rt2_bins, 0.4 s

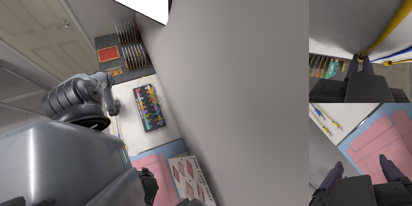R 39 -54 228, -22 17 -96, 78 -57 -28, 94. L 20 597 18, 15 78 -61, -98 19 0, 15. Head 64 68. Camera 185 51 993, 16 34 -93, 90 -44 0

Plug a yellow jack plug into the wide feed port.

0 128 128 128 128 128 128 0 129 128 143 122 127 134 254 128 128
